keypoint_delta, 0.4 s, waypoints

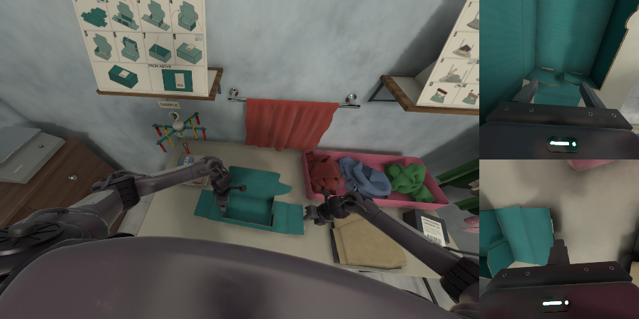R 328 814 214, -26 96 6, 95 26 -18, 0. L -73 766 291, 0 100 1, -10 1 -99, 85. Base. Head 10 55. Camera 849, 0 82 57, 100 0 0

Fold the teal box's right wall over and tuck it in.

R490479503465483507462489508 L499513501500497490502502499 B500500500 E500500
